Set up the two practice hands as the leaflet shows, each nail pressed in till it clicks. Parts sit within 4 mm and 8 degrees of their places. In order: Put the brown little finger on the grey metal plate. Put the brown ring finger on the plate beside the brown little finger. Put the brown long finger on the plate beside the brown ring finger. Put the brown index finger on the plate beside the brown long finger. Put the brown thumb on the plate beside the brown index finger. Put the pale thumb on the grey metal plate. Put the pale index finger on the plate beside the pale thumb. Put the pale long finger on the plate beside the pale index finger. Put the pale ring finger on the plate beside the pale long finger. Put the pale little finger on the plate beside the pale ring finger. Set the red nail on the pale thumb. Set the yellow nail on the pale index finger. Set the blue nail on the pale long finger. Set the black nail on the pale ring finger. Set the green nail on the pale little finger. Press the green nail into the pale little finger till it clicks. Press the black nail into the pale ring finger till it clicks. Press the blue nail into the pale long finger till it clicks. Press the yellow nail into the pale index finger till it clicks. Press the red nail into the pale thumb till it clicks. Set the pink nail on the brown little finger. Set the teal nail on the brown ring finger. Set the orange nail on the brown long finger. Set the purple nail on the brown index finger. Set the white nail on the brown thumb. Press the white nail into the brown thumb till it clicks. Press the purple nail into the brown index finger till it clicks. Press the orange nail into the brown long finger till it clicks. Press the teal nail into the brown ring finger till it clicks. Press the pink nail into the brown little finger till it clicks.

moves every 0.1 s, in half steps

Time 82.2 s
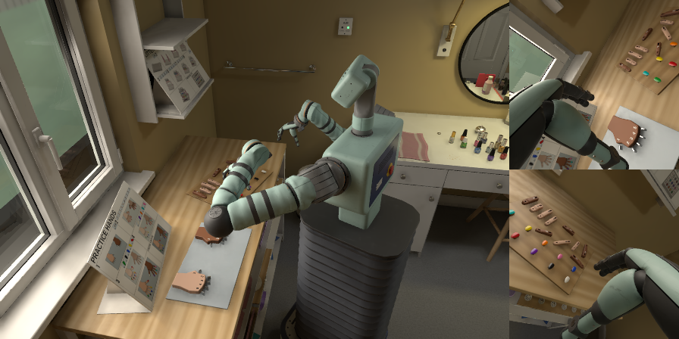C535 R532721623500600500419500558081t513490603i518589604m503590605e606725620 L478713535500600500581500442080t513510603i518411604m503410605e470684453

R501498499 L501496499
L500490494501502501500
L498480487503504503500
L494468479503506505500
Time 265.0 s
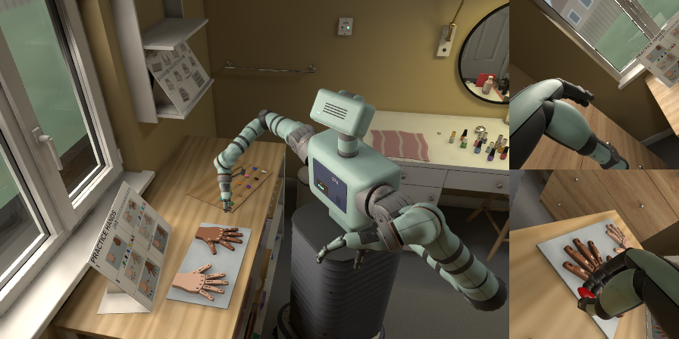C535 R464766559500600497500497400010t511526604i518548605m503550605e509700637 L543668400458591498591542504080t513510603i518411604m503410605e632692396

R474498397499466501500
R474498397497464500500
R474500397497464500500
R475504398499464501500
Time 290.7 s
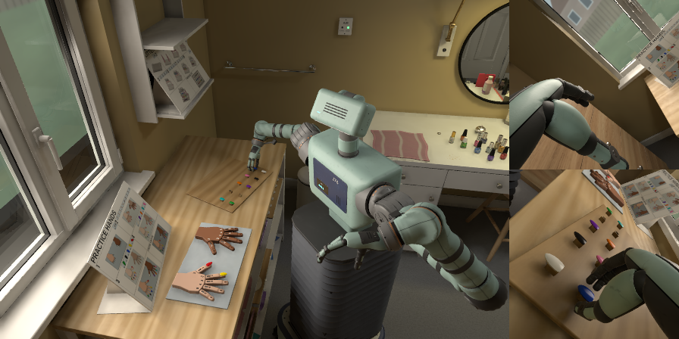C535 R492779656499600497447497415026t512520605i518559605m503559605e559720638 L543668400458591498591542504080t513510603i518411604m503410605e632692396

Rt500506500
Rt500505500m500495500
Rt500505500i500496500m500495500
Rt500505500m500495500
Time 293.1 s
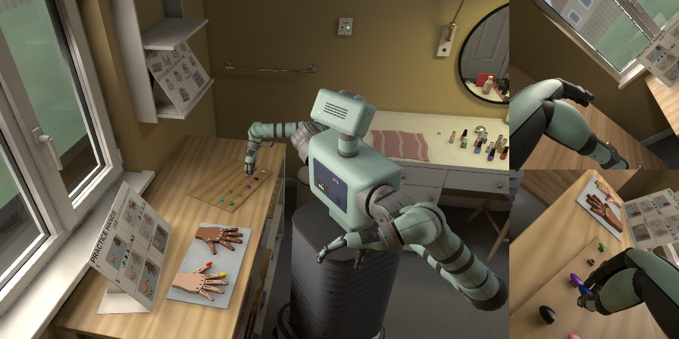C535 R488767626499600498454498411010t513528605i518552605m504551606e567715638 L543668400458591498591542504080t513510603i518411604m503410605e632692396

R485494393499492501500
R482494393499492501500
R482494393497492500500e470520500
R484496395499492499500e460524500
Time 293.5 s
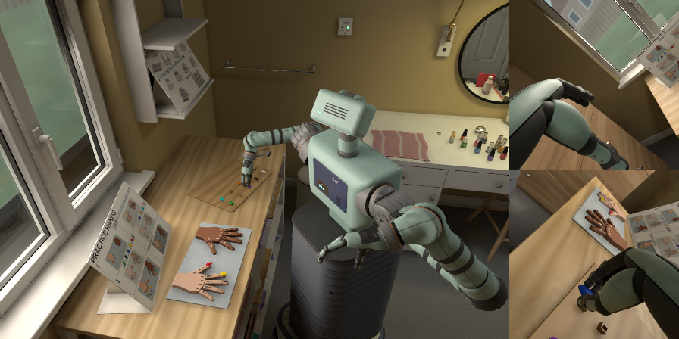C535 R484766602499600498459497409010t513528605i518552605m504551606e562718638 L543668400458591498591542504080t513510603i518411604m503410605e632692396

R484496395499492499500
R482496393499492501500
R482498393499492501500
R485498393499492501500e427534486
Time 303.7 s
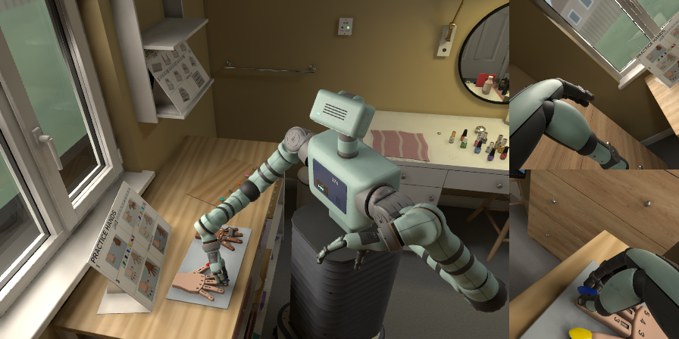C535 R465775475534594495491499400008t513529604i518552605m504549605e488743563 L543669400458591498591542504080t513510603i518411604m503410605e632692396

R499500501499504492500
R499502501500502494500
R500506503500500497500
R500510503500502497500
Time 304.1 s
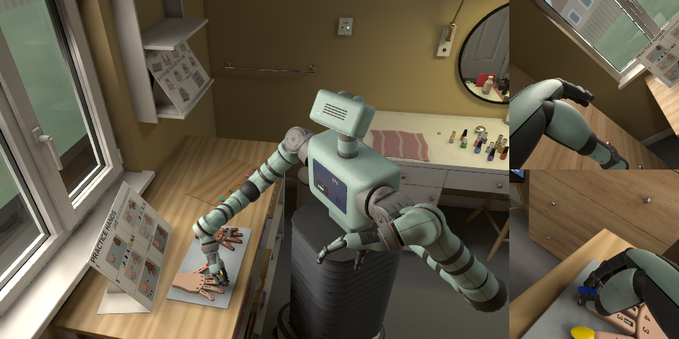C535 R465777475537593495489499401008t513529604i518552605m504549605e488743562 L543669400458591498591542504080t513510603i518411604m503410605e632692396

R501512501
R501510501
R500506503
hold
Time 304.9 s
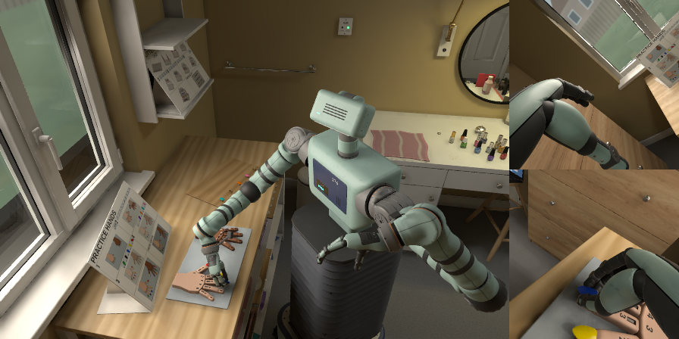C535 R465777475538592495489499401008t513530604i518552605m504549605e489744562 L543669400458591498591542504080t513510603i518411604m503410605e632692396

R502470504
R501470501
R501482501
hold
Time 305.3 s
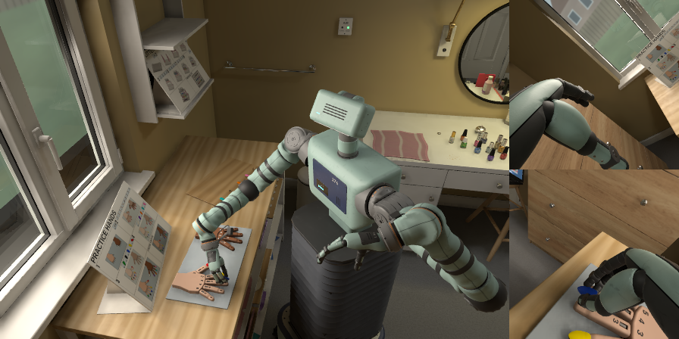C535 R465773475538593495489499401008t513530604i518552605m504549605e487742562 L543669400458591498591542504080t513510603i518411604m503410605e632692396

R500496503
hold
hold
hold
R500500503500498497500
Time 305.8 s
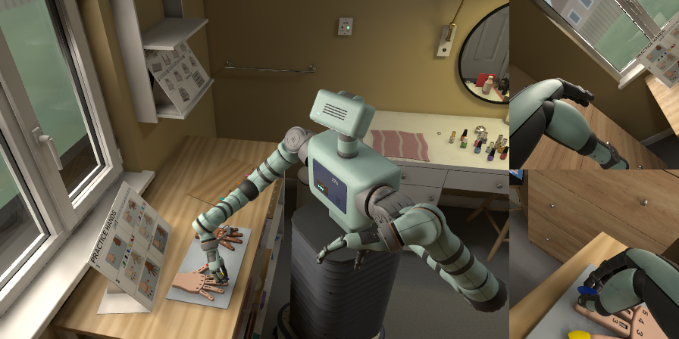C535 R465773475538592495489499401008t513530604i518552605m504549605e487742562 L543669400458591498591542504080t513510603i518411604m503410605e632692396

R500502503501498496500
R500502503501500496500
R500504503500500494500
R499504504499500492500
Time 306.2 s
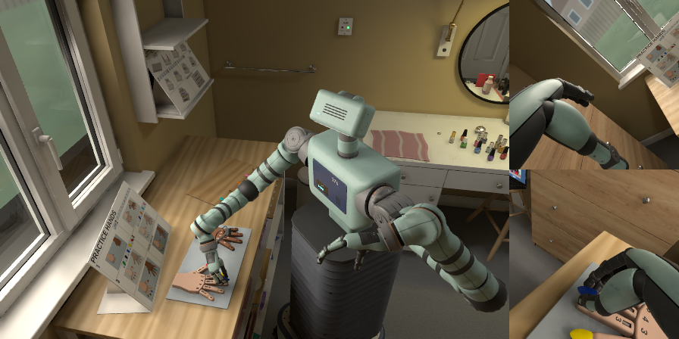C535 R465774475542590496489500401008t513530604i518552605m504549605e487742562 L543669400458591498591542504080t513510603i518411604m503410605e632692396

R499504504501500493500
R500504503501500493500
R500506503501500493500
R500508503500500494500
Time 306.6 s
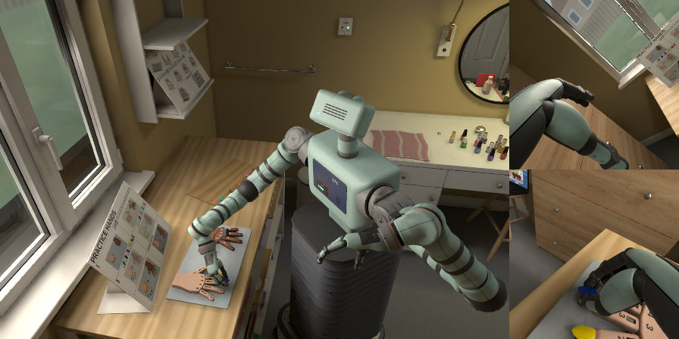C535 R465776476547588496490501401008t513530604i518552605m504549605e487741560 L543669400458591498591542504080t513510603i518411604m503410605e632692396

R500512503
R500512503
R502510504
R502506504
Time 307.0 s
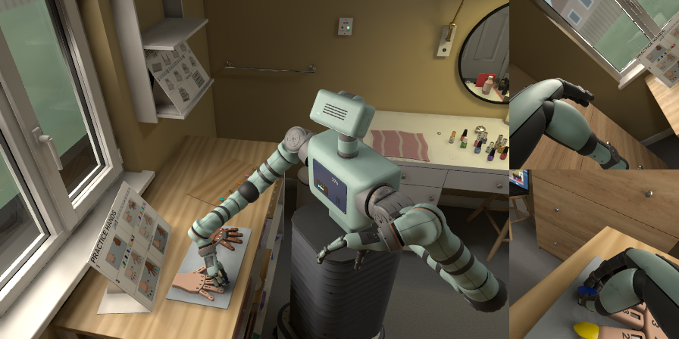C535 R465779476548588496490501401008t513530604i518552605m504549605e487742560 L543669400458591498591542504080t513510603i518411604m503410605e632692396

R500506503
hold
hold
R500500503
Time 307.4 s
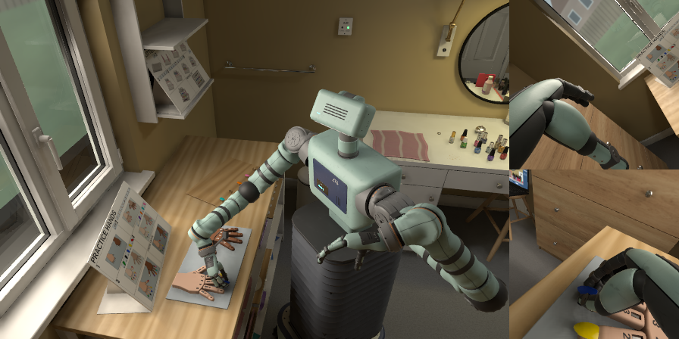C535 R465779476548588496490501401008t514529604i518552605m504549605e487742559 L543669400458591498591542504080t513510603i518411604m503410605e632692396

R502498504
R502496504
R500496503
R500496503
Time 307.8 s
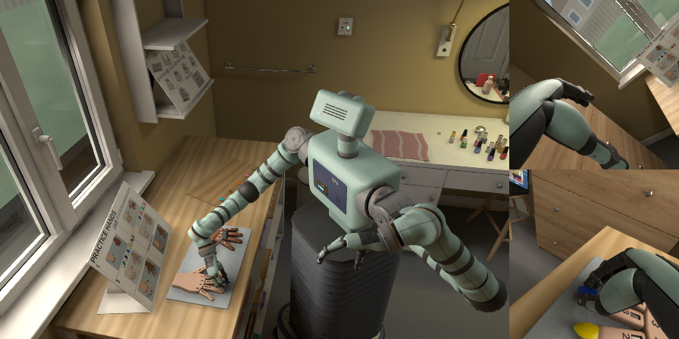C535 R465779476548588496490501401008t513530604i518552605m504549605e487742560 L543669400458591498591542504080t513510603i518411604m503410605e632692396

hold
hold
Rt500504499m500501500
hold
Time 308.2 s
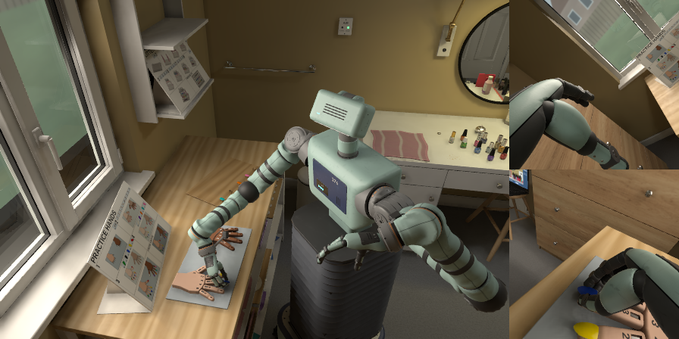C535 R465778476548588496490501401009t513530604i518552605m504550605e487742560 L543669400458591498591542504080t513510603i518411604m503410605e632692396

hold
Rm501501500
Rm500501500
Rm500501500
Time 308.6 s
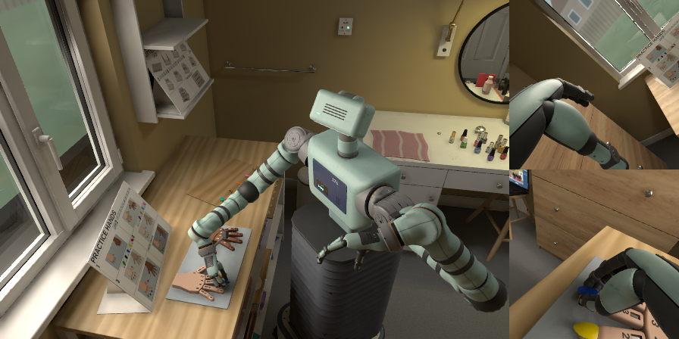C535 R465778476548588496489501401009t513530604i518552605m504551606e487742560 L543669400458591498591542504080t513510603i518411604m503410605e632692396

Rm500501500
hold
hold
R500488503
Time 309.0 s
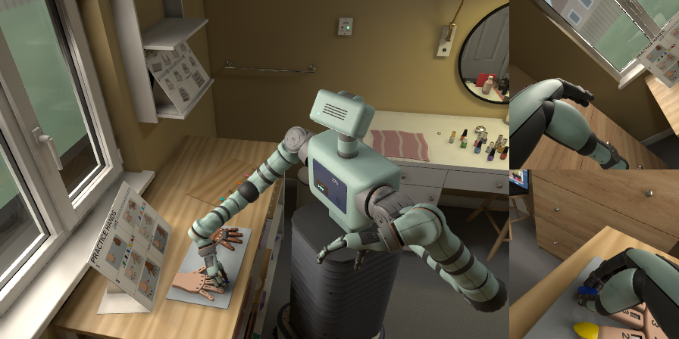C535 R465778476548588496489501401009t513530604i518552605m504552606e487742560 L543669400458591498591542504080t513510603i518411604m503410605e632692396

R500482503
R503480503
R503478503
R500478503501500499500
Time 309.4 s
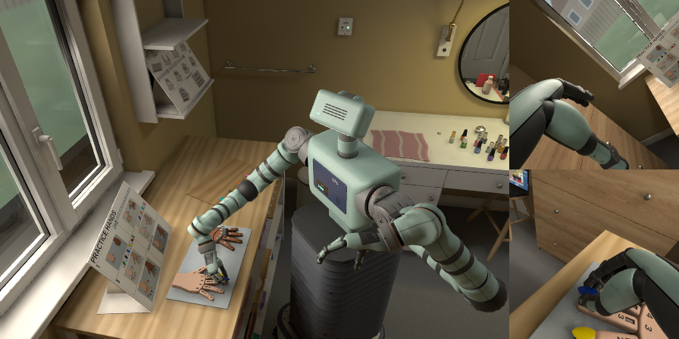C535 R465774476548588496489502401009t513530604i518552605m504552606e486741561 L543669400458591498591542504080t513510603i518411604m503410605e632692396

R500482503
R500488503
hold
hold
hold
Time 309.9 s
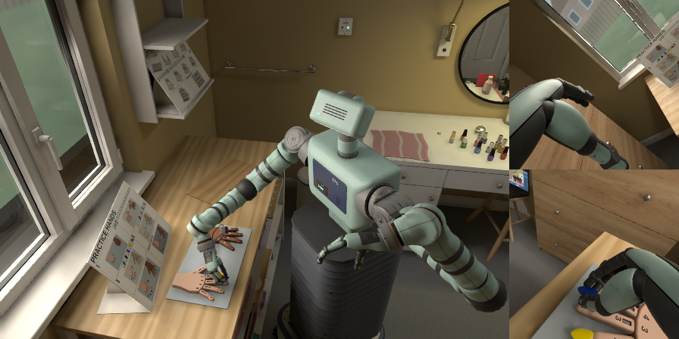C535 R465772476548587497489502401009t513530604i518552605m504552606e485740561 L543669400458591498591542504080t513510603i518411604m503410605e632692396

Rm499501500
hold
hold
Rm500501500
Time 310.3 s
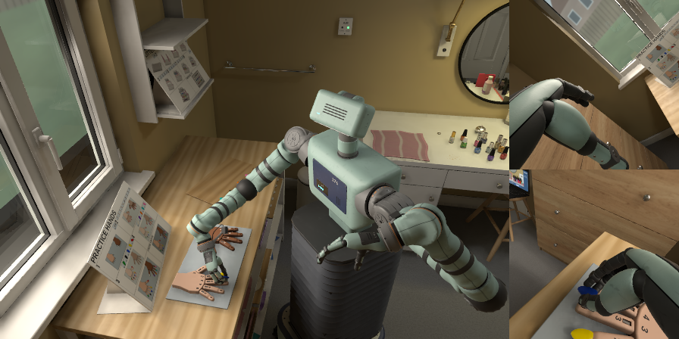C535 R465772476548587497489502401010t513530604i518552605m503554606e485740561 L543669400458591498591542504080t513510603i518411604m503410605e632692396

hold
Rm500501500
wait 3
R502494515499502501500
R503492532499504501500
R504492549500506500500e511514542
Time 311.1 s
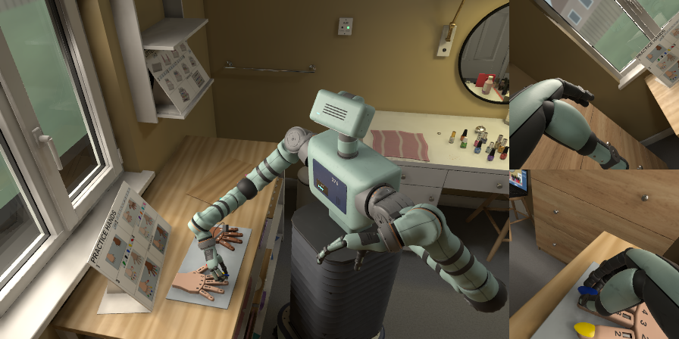C535 R465772479548588496488502401010t512530604i518552605m503554606e486741565 L543669400458591498591542504080t513510603i518411604m503410605e632692396

R507490565501508501500
R508488582501508501500
R507488594500510500500
R508488603500512500500
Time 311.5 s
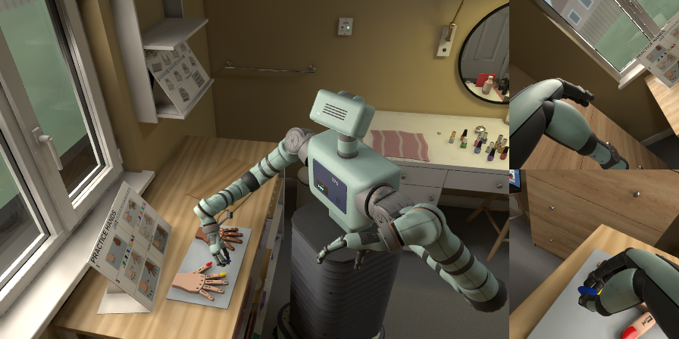C535 R466770496546589492480502402010t512530604i518552605m503554606e490743582 L543669400458591498591542504080t513510603i518411604m503410605e632692396

R509490604501512501500
R508492606501510501500e539492588
R508492606503510500500e543490584
R509492604503512500500
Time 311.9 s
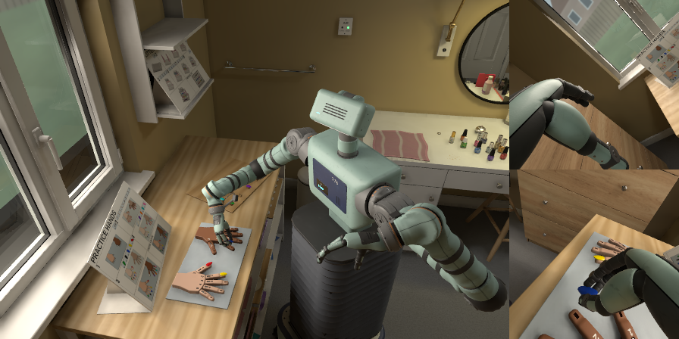C535 R468768519543590489471502404010t512530604i518552605m503554606e499742603 L543668400458591498591542504080t513510603i518411604m503410605e632692396

R509494604503512500500
R509496607501512501500
R509496607500512500500e561476567
R508498606503510500500e562476557
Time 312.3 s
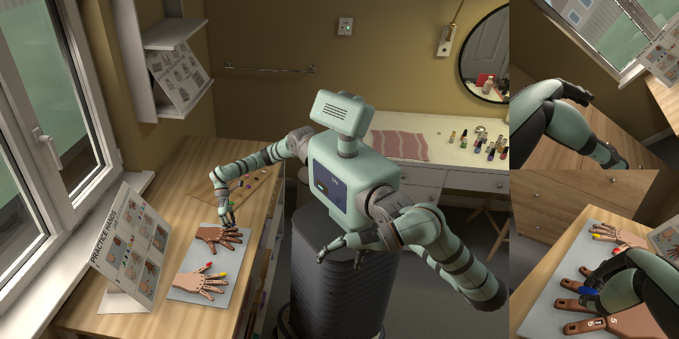C535 R470767542541590485462502408010t512530604i518552605m503554606e512737620 L543668400458591498591542504080t513510603i518411604m503410605e632692396

R509498604503510500500e561474551
R509500604501512501500
R508502606501512501500
R508502606503512500500
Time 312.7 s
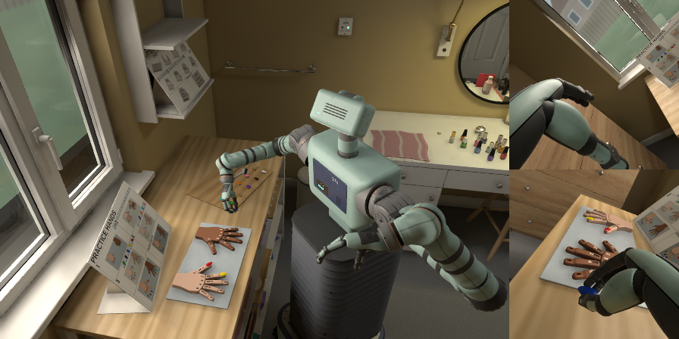C535 R471767565538591483453503412010t512530604i518552605m503554606e526731631 L543669400458591498591542504080t513510603i518411604m503410605e632692396

R509504604504512501500e557480526
R509506604503512503500e554486518
R508506600501512501500e545484516
R507504586503510500500e533486511
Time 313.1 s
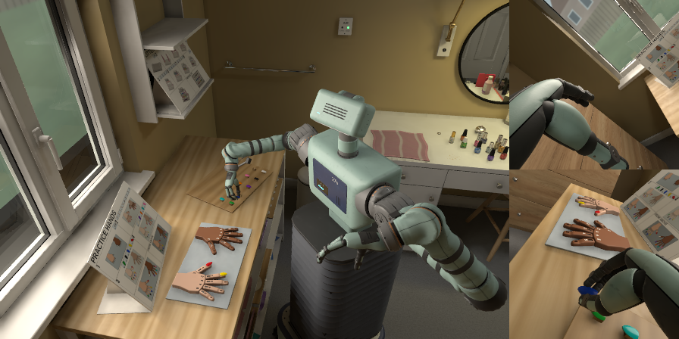C535 R473769588535591480445503416010t512530604i518552605m503554606e538727636 L543668400458591498591542504080t513510603i518411604m503410605e632692396

R506504572503508500500
R505504555501506501500
R504502535501504501500
R503500518
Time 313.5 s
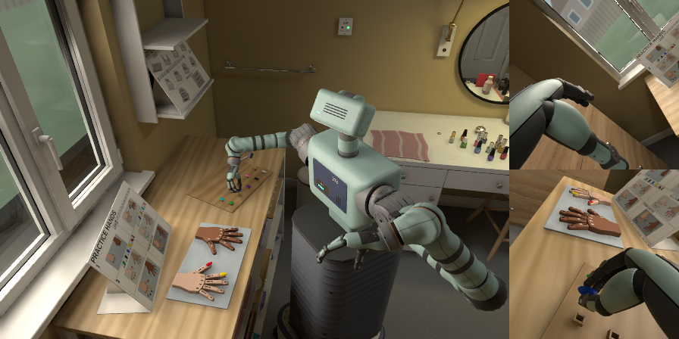C535 R474770600534592480441504419010t512530604i518552605m503554606e542725637 L543668400458591498591542504080t513510603i518411604m503410605e632692396

hold
hold
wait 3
R501496499
hold
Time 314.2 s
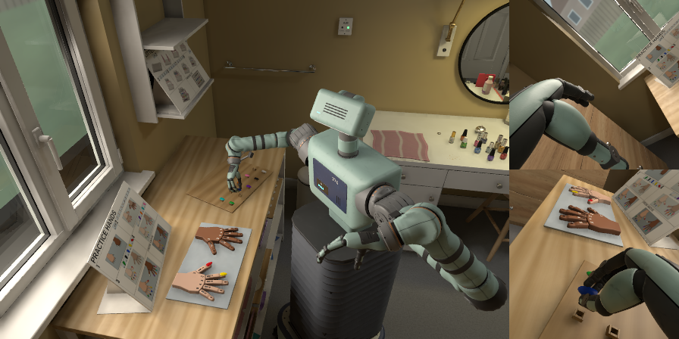C535 R474770601534592480441504419010t512530604i518552605m503554606e543725637 L543668400458591498591542504080t513510603i518411604m503410605e632692396

hold
R500498500m500501500
hold
hold
Rm500501500
hold
Rm500501500
Rm500501500
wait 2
R503502503
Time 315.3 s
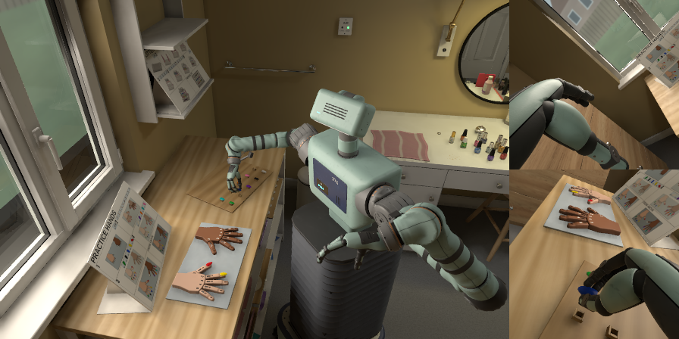C535 R474770601534592480441504419011t512530604i518552605m503556606e542725637 L543668400458591498591542504080t513510603i518411604m503410605e632692396

R504510504501500499500
R505514507
R505514507
R505514507500498500500
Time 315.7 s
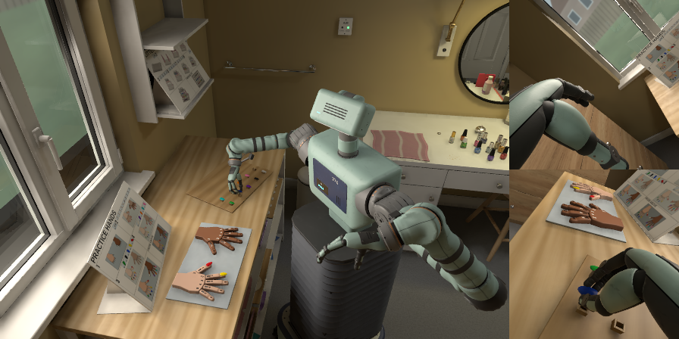C535 R475774602535592480441505419011t512530604i518552605m503556606e543726636 L543668400458591498591542504080t513510603i518411604m503410605e632692396

R505514507
R503514505503500500500
R503514503
R501512501
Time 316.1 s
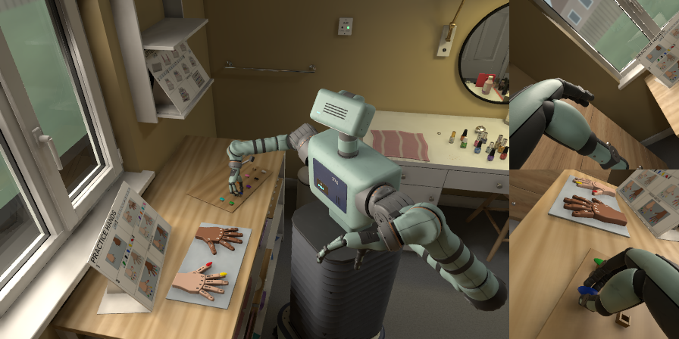C535 R475777603535592482442506419011t512530604i518552605m503556606e543728635 L543668400458591498591542504080t513510603i518411604m503410605e632692396

R501510501
R501508501
R500504500
R500500500m500501499
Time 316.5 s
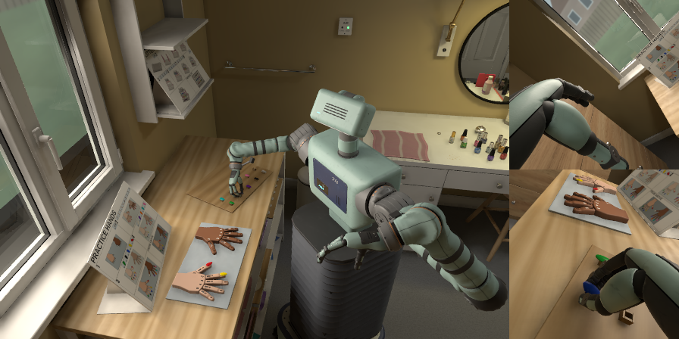C535 R475779603535592482442506419009t513531604i518550605m503556606e543729634 L543668400458591498591542504080t513510603i518411604m503410605e632692396

Rm500501500
Rm500501500
Rm500502500
hold
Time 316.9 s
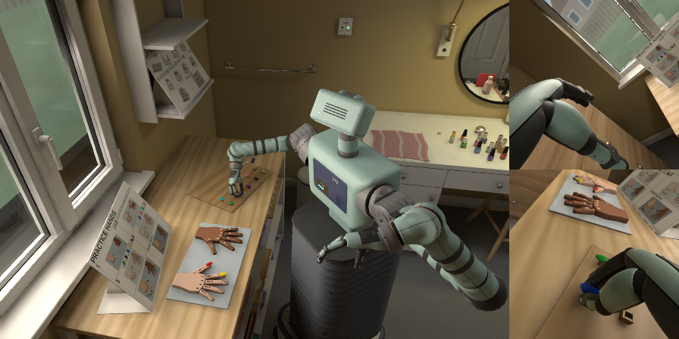C535 R475779603535592482442506419010t513531604i518550605m503558605e543729635 L543668400458591498591542504080t513510603i518411604m503410605e632692396

R500500500
Rm500502500
R499502499
Rm500502500
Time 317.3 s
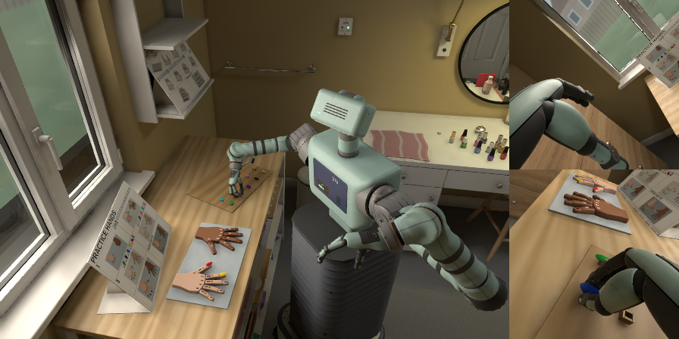C535 R475780603535592482442506419012t514530604i518549605m503560605e543729634 L543668400458591498591542504080t513510603i518411604m503410605e632692396

Rm500502500
hold
Rm500502500
Rm500502500
Rt500503499
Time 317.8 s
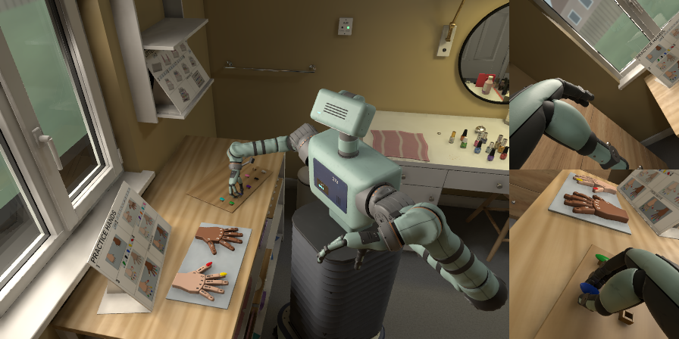C535 R475780603535592482442506419013t514530604i518550605m503563605e543729634 L543668400458591498591542504080t513510603i518411604m503410605e632692396

R499502499t500501500m500499500
Rt500499500i500501500m500499500
Rt500499500i500502500m500501500
Rt500499499i500503500m500502500
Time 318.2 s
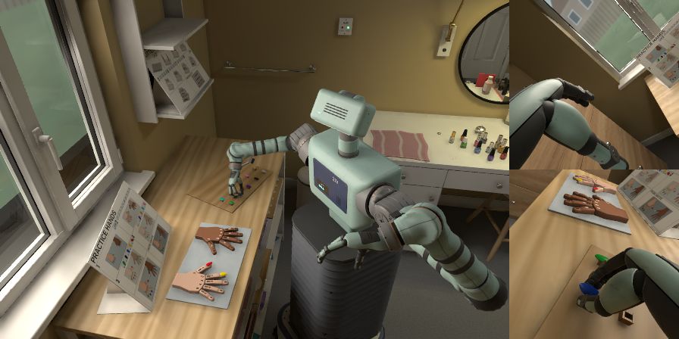C535 R475780603535592482442506419016t514528605i518550604m503562605e543729634 L543668400458591498591542504080t513510603i518411604m503410605e632692396

Rt500499499i500503500m500504500
Rt500499500m500505501
Rt500499500
Ri500501500m499505501
Rm499505501
Rm499506501
Rt500496500i500504500m499509501
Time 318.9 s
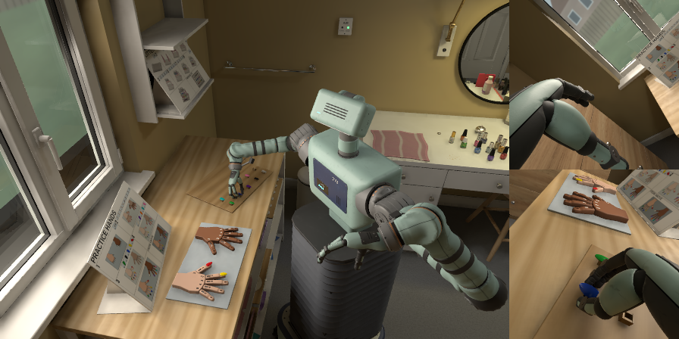C535 R475780603534592482442506419021t514526604i518554604m503565604e543729634 L543668400458591498591542504080t513510603i518411604m503410605e632692396

Rt499493500i500506500m500509501
Rt499493500m500509501
Ri500503501
Ri500502501m500506502
hold
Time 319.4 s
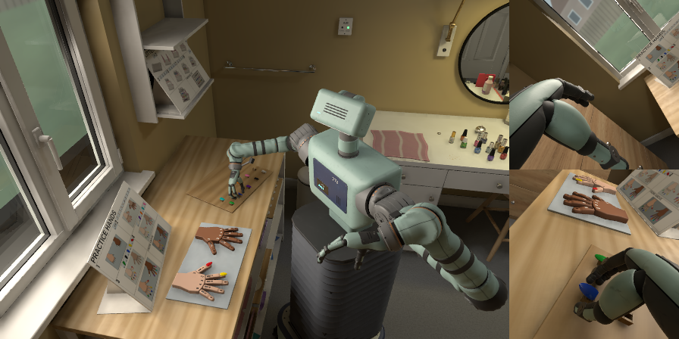C535 R475780603534592481442505419034t513519604i518560605m504570605e543729634 L543668400458591498591542504080t513510603i518411604m503410605e632692396

hold
R499498501
R499496501
R499494501
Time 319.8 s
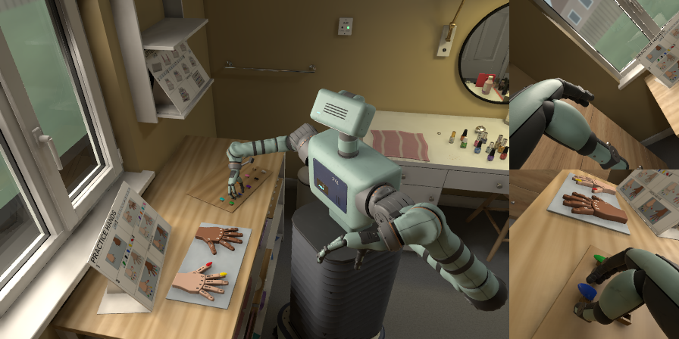C535 R475779603535592482442506419036t513518604i518561605m504573606e542729634 L543668400458591498591542504080t513510603i518411604m503410605e632692396

R497490503m499501500
R497488503m500496499
R500488503m500493499
R499488501m500493499
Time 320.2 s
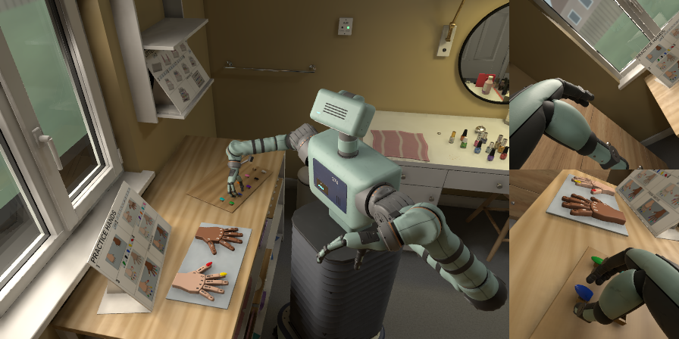C535 R474777604535592482442506419034t513518604i518561605m503569606e542728635 L543668400458591498591542504080t513510603i518411604m503410605e632692396

R499490501m500494500
R499494501m500495500
Rm500495500
Rm500496500
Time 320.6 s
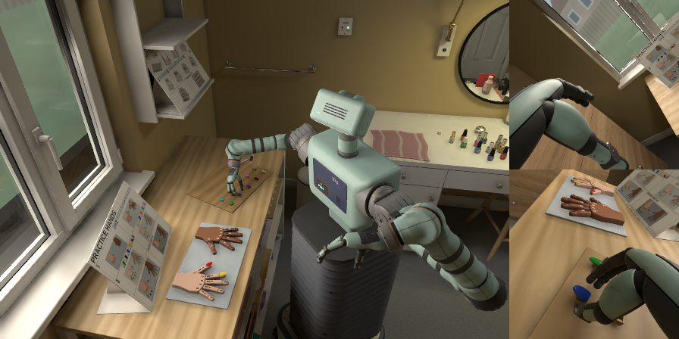C535 R474777604535592482442506419031t513518604i518561605m503562605e542727636 L543668400458591498591542504080t513510603i518411604m503410605e632692396

hold
hold
R503496500500500503500
hold
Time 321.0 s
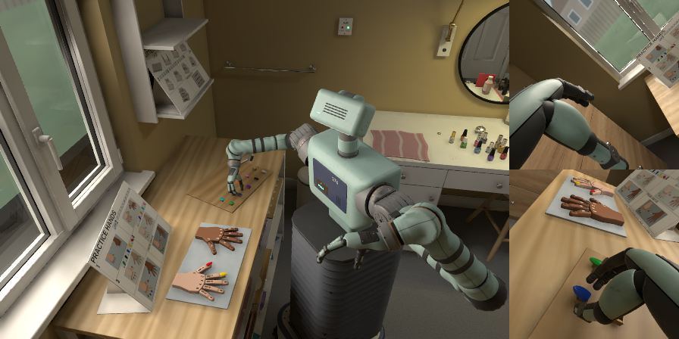C535 R474776604534592482442505419030t513518604i518561605m503561605e542727635 L543668400458591498591542504080t513510603i518411604m503410605e632692396

R501498501502498504500
R501498501502498504500
R501496501502500504500
R501496501502500504500
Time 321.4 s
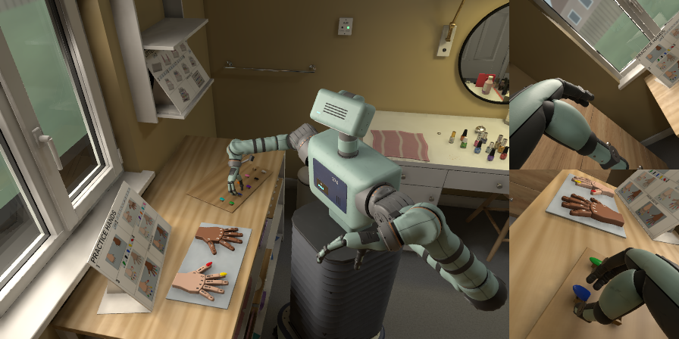C535 R474776604531594483442505419030t513518604i518561605m503561605e543727635 L543668400458591498591542504080t513510603i518411604m503410605e632692396

R503498500502498504500
R503498500502498504500
R501496501502500504500
R501496501502500504500
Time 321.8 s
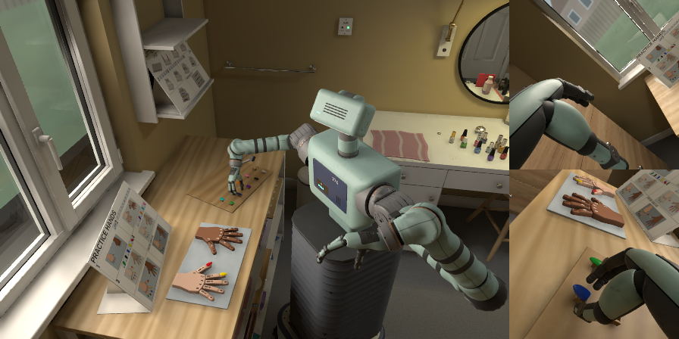C535 R474776604528595485443504418030t513518604i518561605m503561605e545728635 L543668400458591498591542504080t513510603i518411604m503410605e632692396

R501498501502500504500
R503498500502500504500
R503498500502498504500
R501496501502498504500
